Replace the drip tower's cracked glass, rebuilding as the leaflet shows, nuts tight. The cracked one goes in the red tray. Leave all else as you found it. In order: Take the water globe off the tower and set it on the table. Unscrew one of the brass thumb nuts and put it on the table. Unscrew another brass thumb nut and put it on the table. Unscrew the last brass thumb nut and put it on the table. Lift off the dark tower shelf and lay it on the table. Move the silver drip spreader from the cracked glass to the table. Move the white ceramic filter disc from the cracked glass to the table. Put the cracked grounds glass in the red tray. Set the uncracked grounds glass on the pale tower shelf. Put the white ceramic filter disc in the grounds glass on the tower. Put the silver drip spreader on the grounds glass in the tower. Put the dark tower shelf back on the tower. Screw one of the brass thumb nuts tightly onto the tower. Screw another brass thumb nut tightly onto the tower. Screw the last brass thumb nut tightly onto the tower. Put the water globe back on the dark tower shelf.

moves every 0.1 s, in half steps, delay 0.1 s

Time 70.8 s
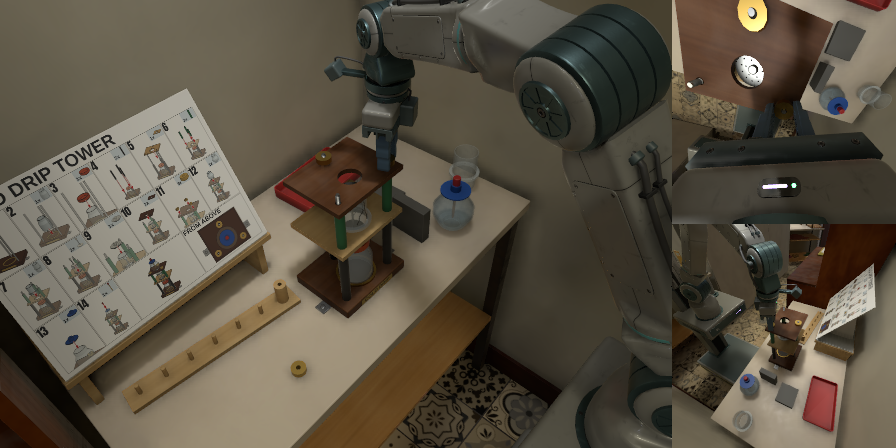C545 R511647428499600500525500597026e550566351

R500498500502382500500
R500498500502382502500
R502498500502382502500
R502498500502382502500
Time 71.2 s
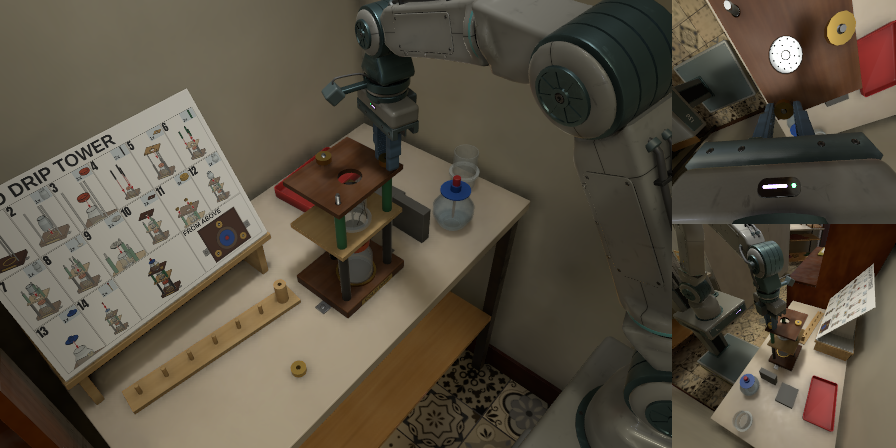C545 R511647428500600500446500584026e554566354

R502498500502382502500
R502498500500382502500
R502498500500382502500
R502498500500382504500
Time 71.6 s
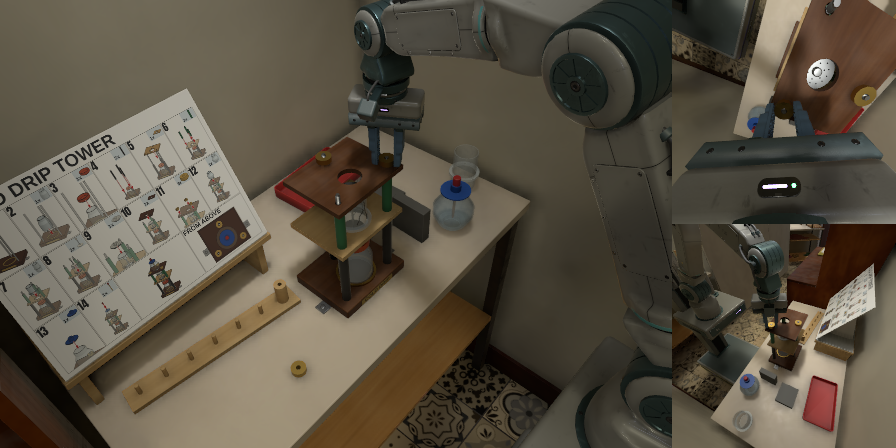C545 R511647428501600500401501516026e557565356

R502498500500382504500
R502498500500384502500
R502498500500384502500
R502498500498382502500
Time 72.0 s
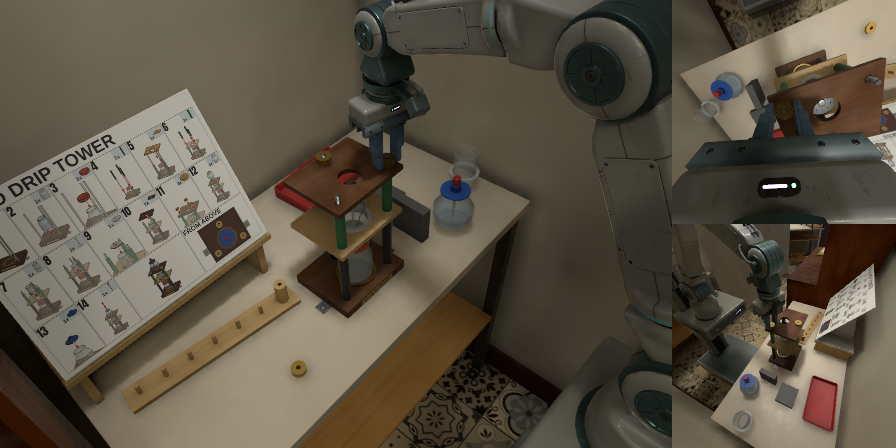C545 R511647428501600500415501447026e560565358

R502498500498382502500
R502498500498382502500
R502498500498382500500
R502498500500382500500
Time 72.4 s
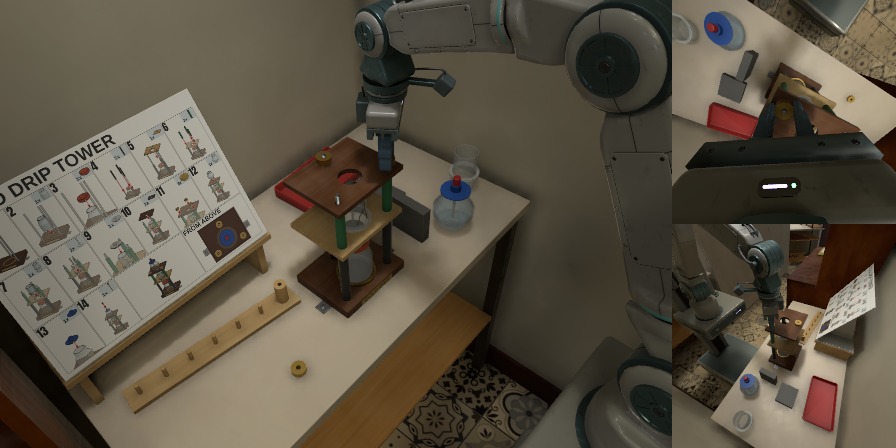C545 R511647428500600500492500400026e563564360

R502498500500382500500
R502498500500382500500
R502498500500382500500
R502498500500382500500
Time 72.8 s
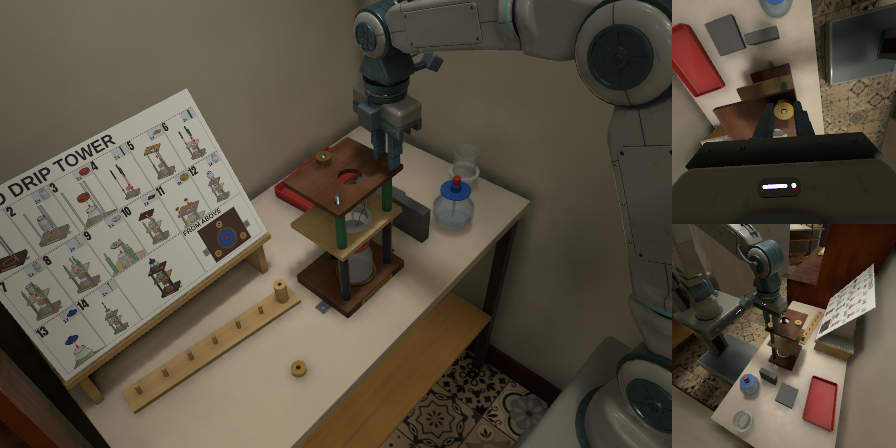C545 R511647428500600500568500427026e566564362

R502498500500382500500
R502498500500382500500
R502498500500384500500
R502498500500402500500
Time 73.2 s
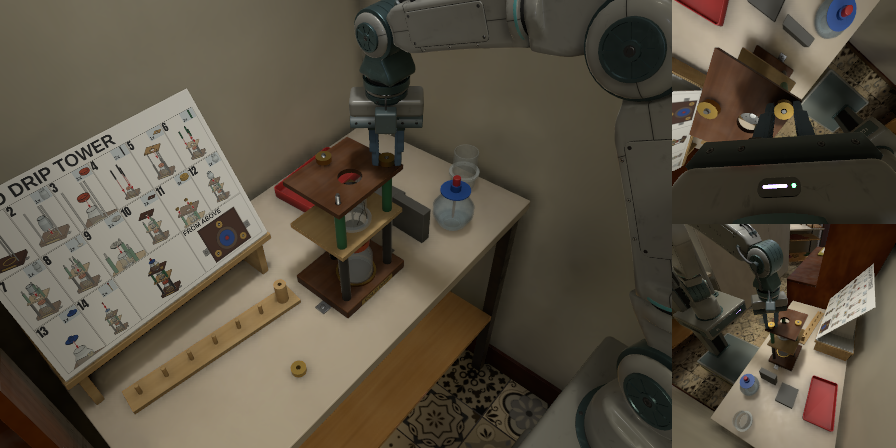C545 R511647428500600501600500501026e569565364

R502498500500432500500
R502498500500454500500
R502498500500462500500
R502500500500464500500e525508527
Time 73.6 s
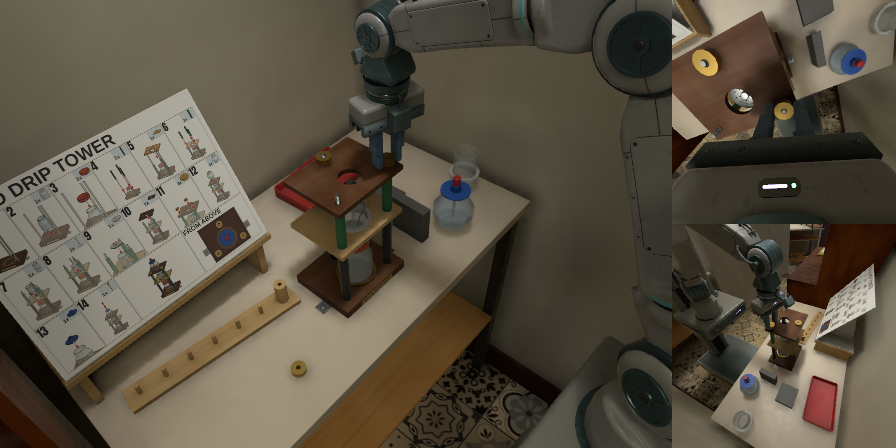C545 R511647428500600501585500552026e571565366

R502500500500464498500e551518552
R502498500500468500500e556522557
hold
hold
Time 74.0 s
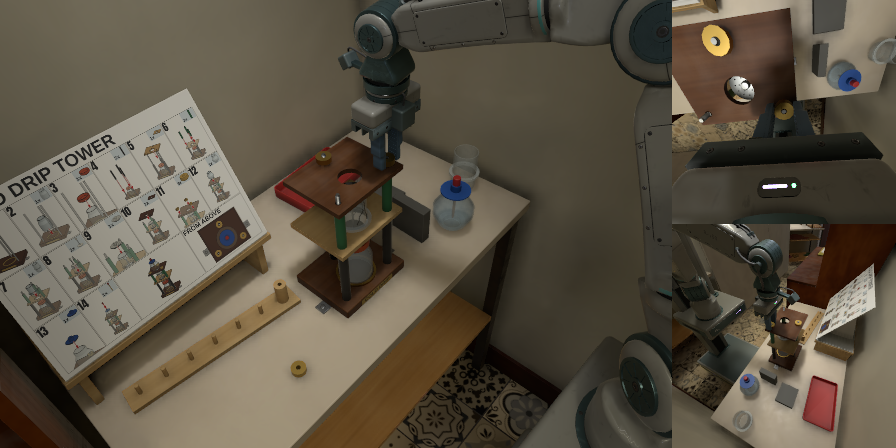C545 R511647428500600500569500572026e578568374

R502498500500500500500
hold
hold
R502498500500502500511
hold
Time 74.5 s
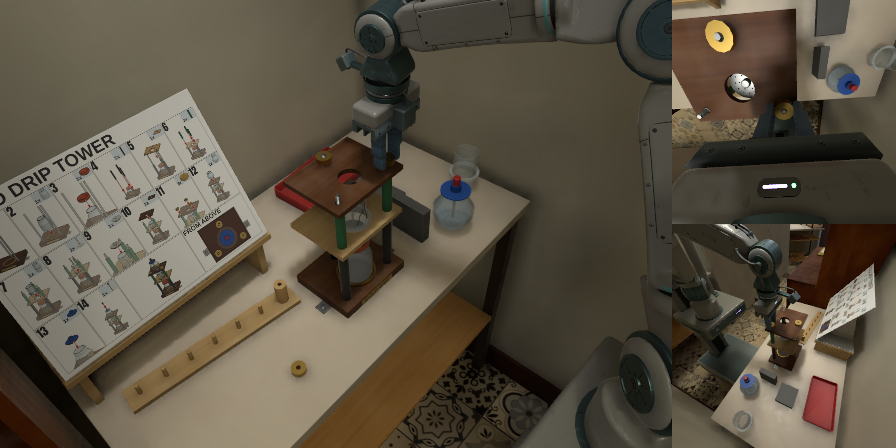C545 R511647428500600500567500574026e580568375

hold
hold
R500500500500516500500
R500500500500560500500
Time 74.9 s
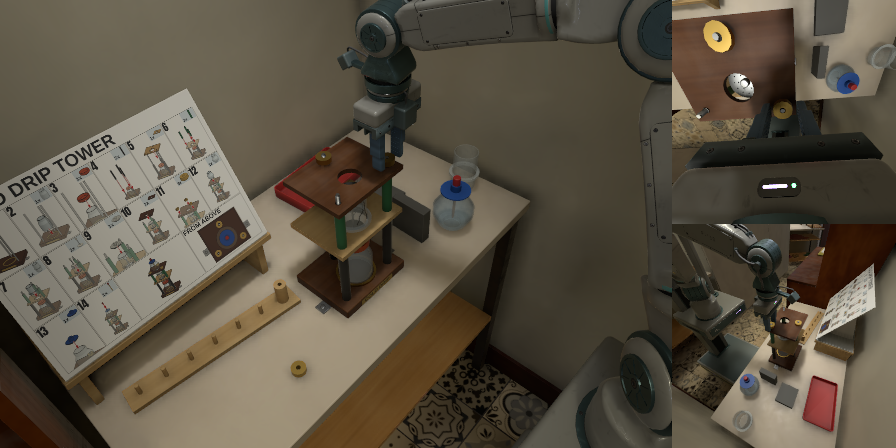C545 R511647428500600500568500573037e580568375

R500500500500598500500
R498500500500616500500
R500498500500618500500
R500498500500618500500
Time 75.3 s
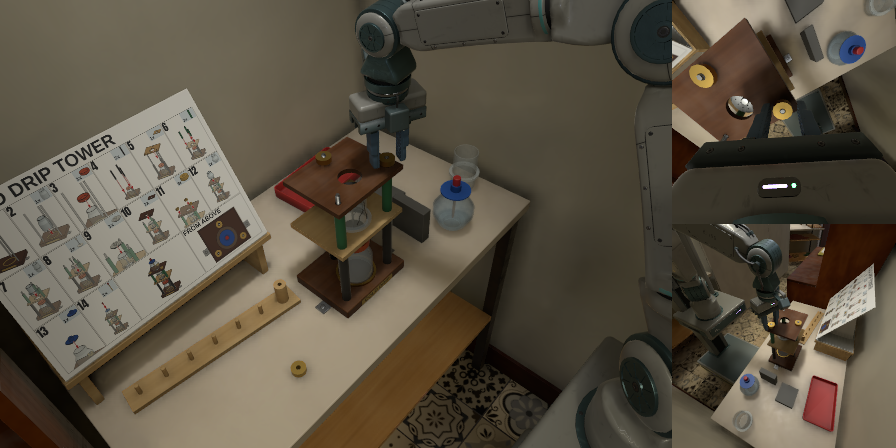C545 R511647428500600500597500525037e577567372

R500498498500616500500
R500500500500616500500
R500502500500618498500
R500500500500618498500
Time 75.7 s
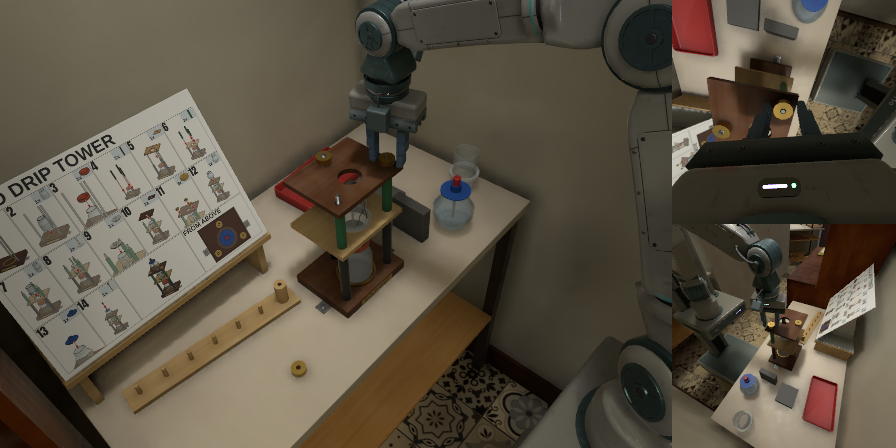C545 R511647428500600500589500455037e573565368

R500500500500618500500
R500498500500618500500
R500500500500618500500
R500500500500618500500
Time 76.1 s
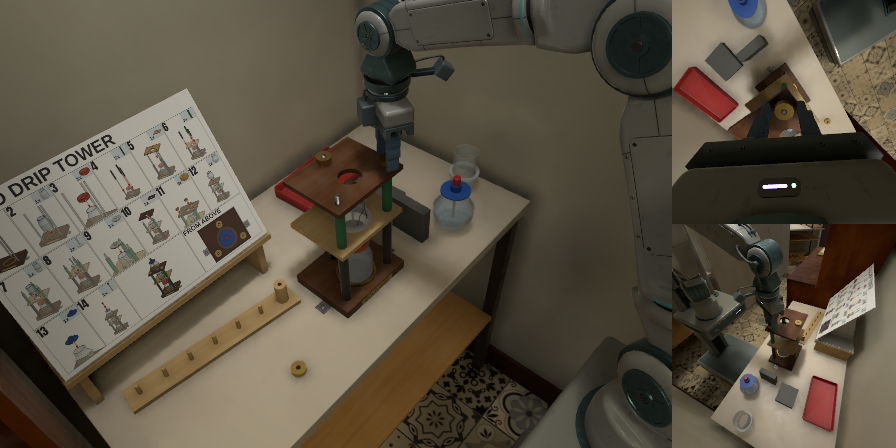C545 R512647428500600500517500401037e570565366

R500500500500618500500
R502500500500618500500
R500500500500618500500
R500500500500618500500
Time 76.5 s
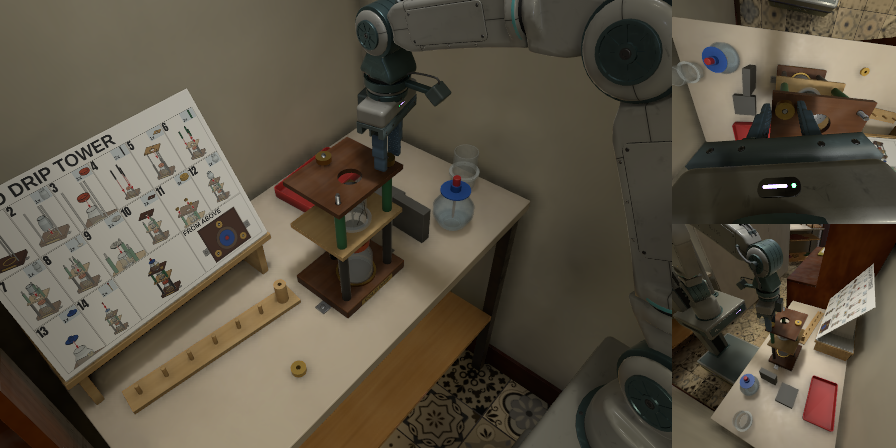C545 R511647428500600500438500421037e567564363

R500498500498616500500
R500500500498616500500
R500500500500618500500
R500500500500618498500
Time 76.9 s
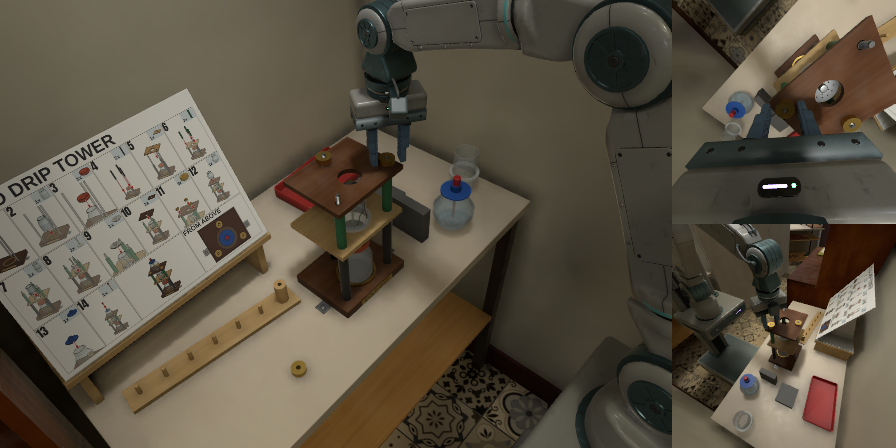C545 R512647428500600499400500492037e564564361

R500498500500618498500
R500500500500618500500e492500495
R500500500500618500500
R502500500500618500500
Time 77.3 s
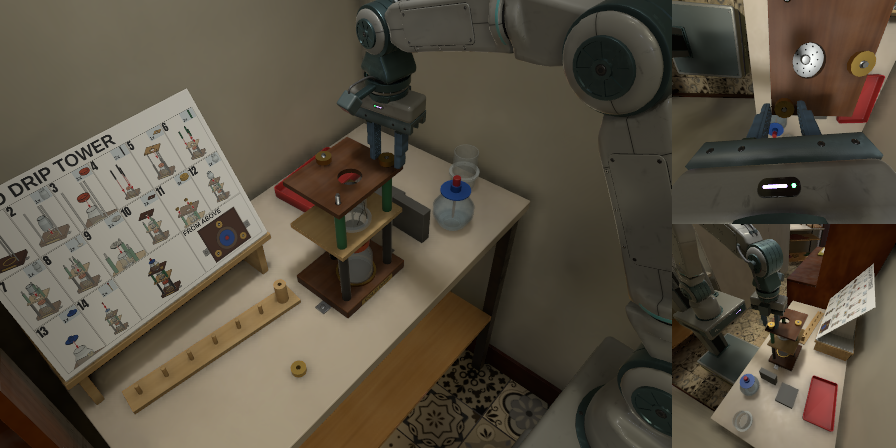C545 R511647428500600500427500568037e562564359

R500500500500618500500
R500500500500618500500
R502500500498618498500
R500500500498618498500
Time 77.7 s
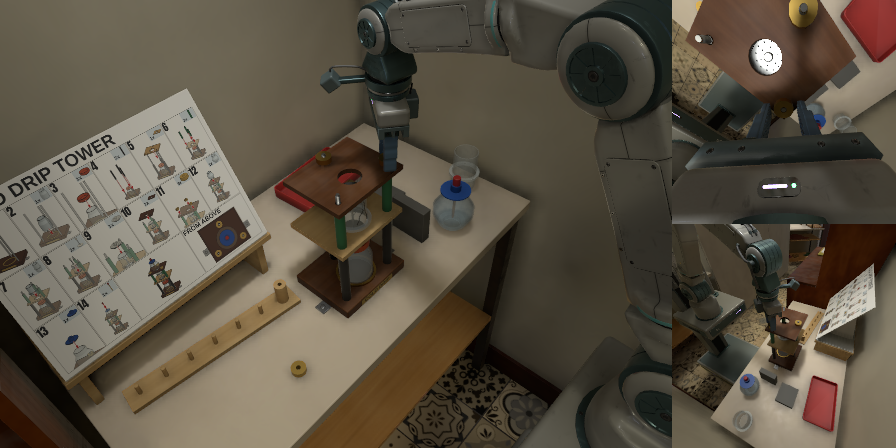C545 R512647428499600500501500600037e560564357

R500500502500606500500
R500500500500576500500
R500500500500550500500
R500502500500538498500
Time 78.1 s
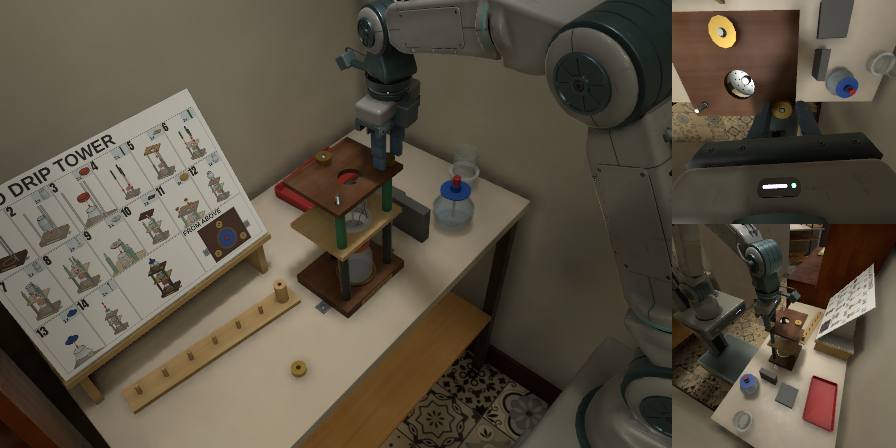C545 R512647428500600500566500575037e557565355

R500502500500538500500e474506485
R502504500498538500500e443514469
R498502500500534500500e428522462
R498498500500520500500e449518472
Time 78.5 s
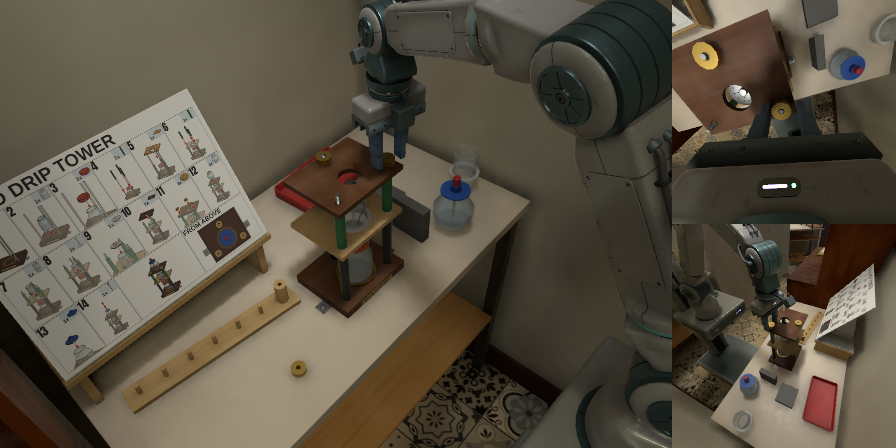C545 R512647428500600500584500554037e551566352

R502498500500508500500
R504498502500502500500
hold
R500500500500500500463
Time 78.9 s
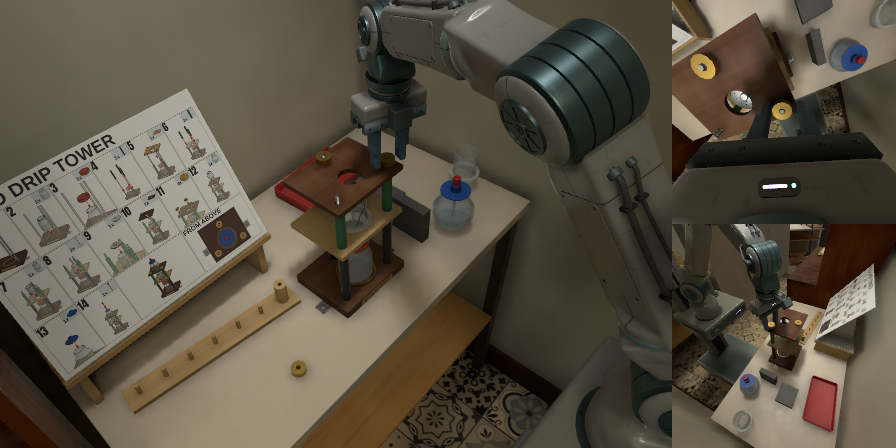C545 R512647428500600500589500546037e545568349

hold
hold
hold
R504500500500492498500
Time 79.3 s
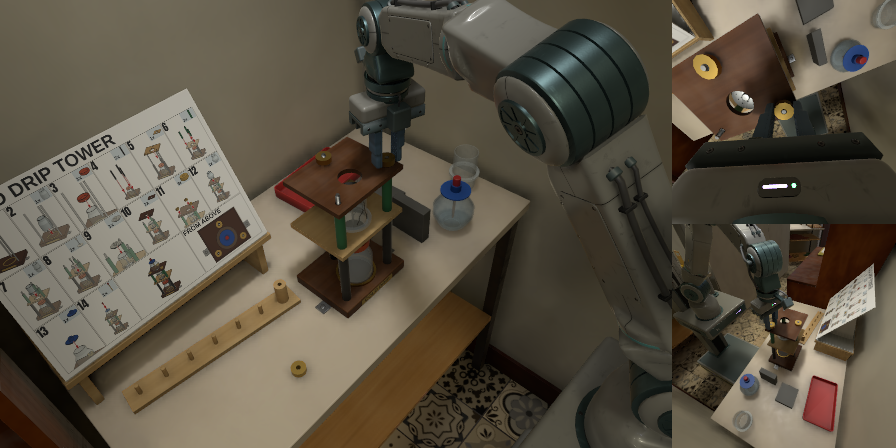C545 R511647428499600500589501546027e545568349

R504500500500456500500
R504500500502414500500
R504500500502390500500
R504500500502386500500
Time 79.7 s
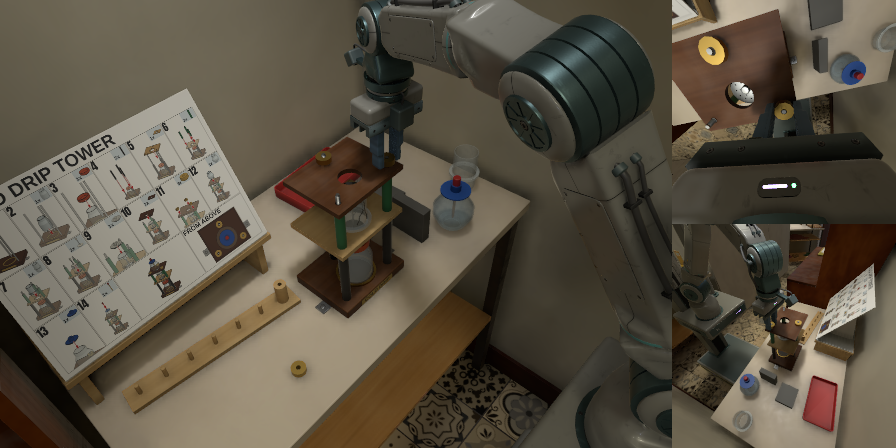C545 R511647428500600500572500569027e546568350

R504500502502386500500
R504500502502384502500
R504500502502384502500
R504500502502386500500
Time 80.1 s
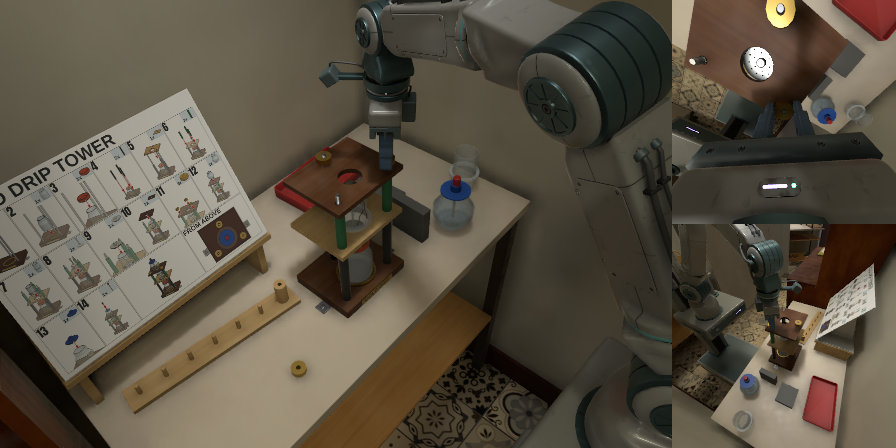C545 R511647428500600500501500600027e551566352

R504500502502386500500
R504500502502384500500
R504500502502384500500
R504500502502386502500
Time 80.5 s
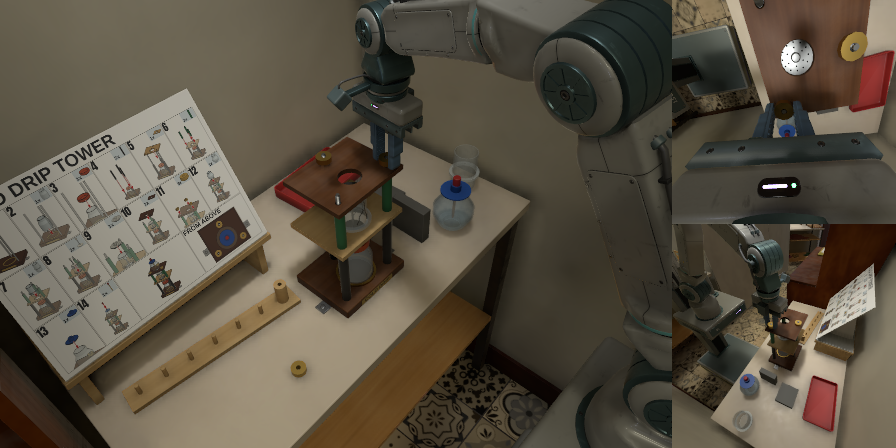C545 R511647428500600500429500570027e555565354

R504500504502386502500
R504500504502384502500
R502500504502384502500
R502500504502386502500
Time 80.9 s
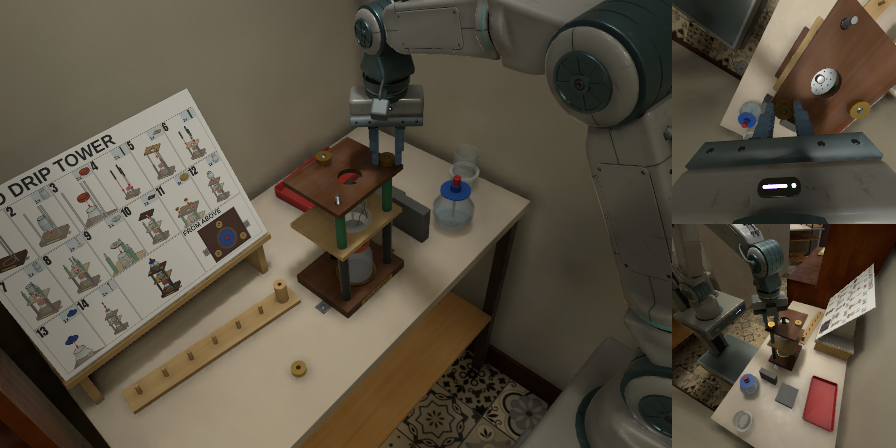C545 R511647428501600499400501497027e558565357

R502500504500386502500
R502500504500384504500
R502500504500384504500
R500498502500386504500
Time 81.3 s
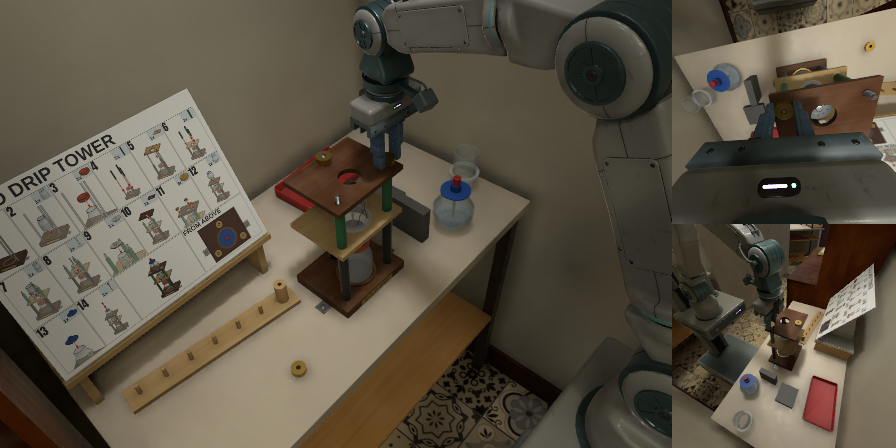C545 R511647428501600499432500426027e560565359

R500498502500386502500
R500498502500384502500
R500496502500384502500
R500496502500386502500
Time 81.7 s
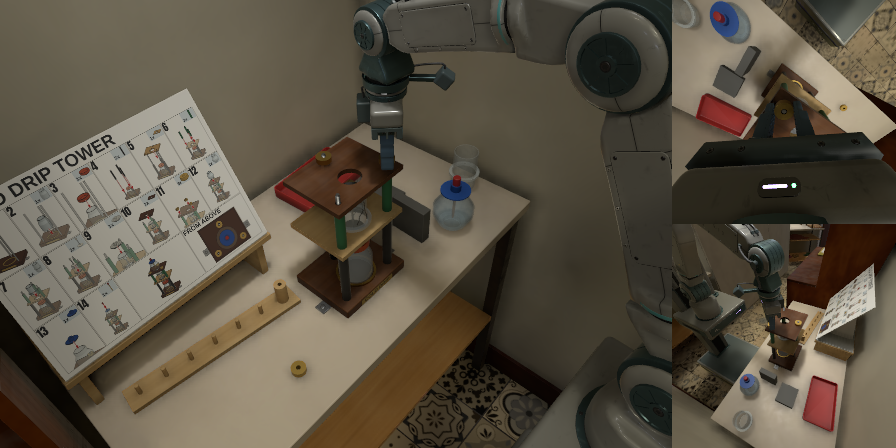C545 R511647428501600500506500400026e563565361

R500496502500386502500
R500496502498386502500
R500494502498386502500
R500494502500386502500
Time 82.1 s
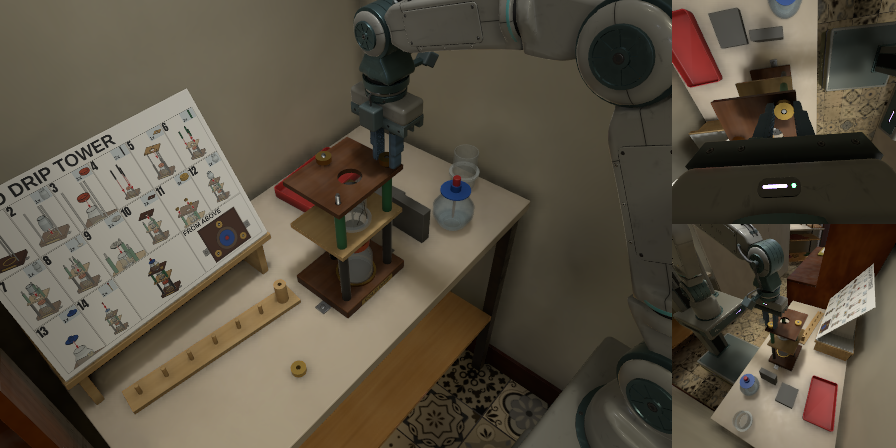C545 R511647428501600501576500435026e566565362

R500498500500386500500
R500498500500394500500
R500498500500432500500
R500500500500472500500
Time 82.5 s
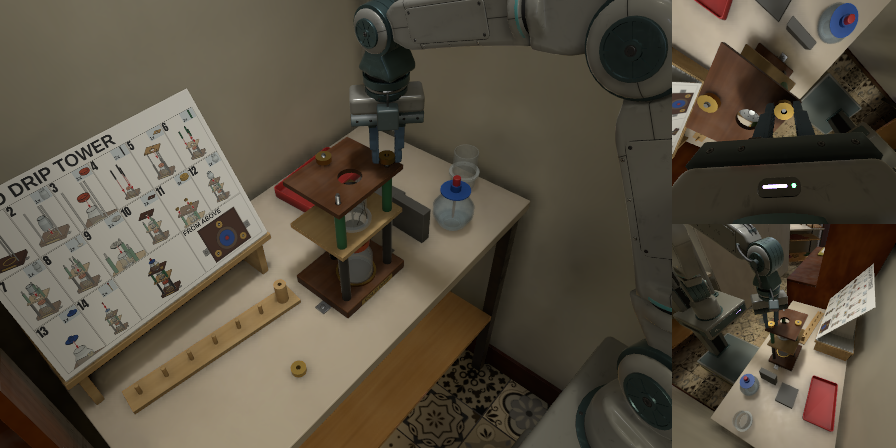C545 R511646428500600500600500499026e569565365

R500500500
hold
R500498500
R500490500
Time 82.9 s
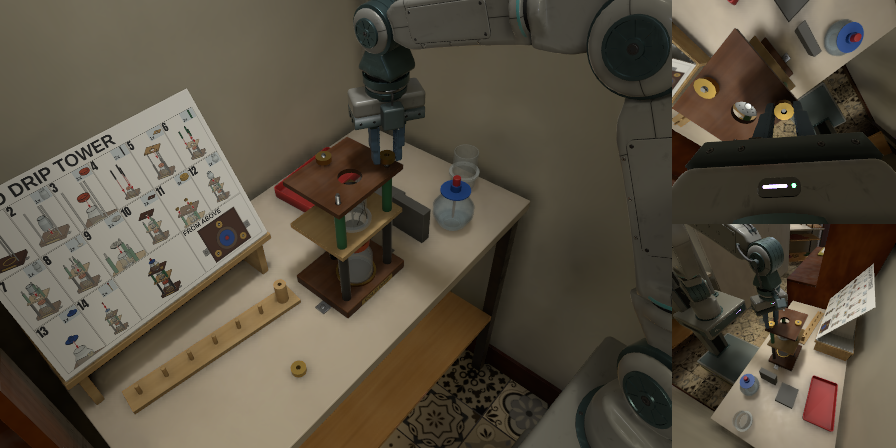C545 R511646428500600500598500520026e569565365

R500478498
R493466493500506500500
R482460484500516500500
R454466465500536500500
